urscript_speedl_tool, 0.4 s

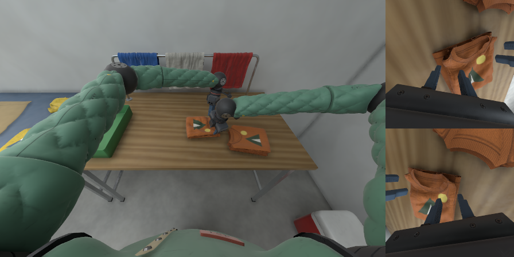R 119 543 507, -11 95 29, 36 31 -88, 38. L 119 546 658, -14 95 -27, -44 -31 -84, 42. Base. Head 0 46. Camera 609, 0 73 69, 100 0 0

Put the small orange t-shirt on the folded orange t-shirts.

speedl(in_tool([0.000, 0.005, 0.016, 0.00, 0.00, 0.00]), a=5) # right
rq_move(161) # right
speedl(in_tool([-0.003, -0.008, 0.013, 0.00, 0.00, 0.00]), a=5) # left
rq_move(135) # left
set_base([0.000, 0.000, 0.000])
set_head([0.00, 0.00])
